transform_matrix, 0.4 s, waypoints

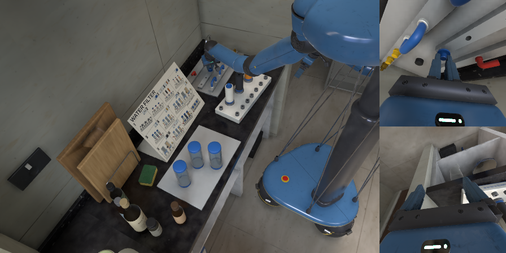R 356 -82 867, 27 13 -95, -43 90 0, 94. L 708 298 822, 38 -9 -92, 23 97 0, 15. Base. Camera -513 856 1988, 59 -17 -79, -44 -89 -13
right matrix: -0.860 -0.435 0.268 0.356 -0.415 0.901 0.128 -0.082 -0.297 -0.001 -0.955 0.867; gripper: 0.094
left matrix: -0.897 0.228 0.380 0.708 0.211 0.974 -0.086 0.298 -0.389 0.003 -0.921 0.822; gripper: 0.015
base: 0.000 0.000 0.000

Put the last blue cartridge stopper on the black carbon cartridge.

right matrix: -0.865 -0.425 0.265 0.355 -0.406 0.905 0.125 -0.082 -0.293 0.000 -0.956 0.868
left matrix: -0.791 -0.514 0.332 0.707 -0.475 0.858 0.195 0.298 -0.384 -0.004 -0.923 0.825; gripper: 0.000
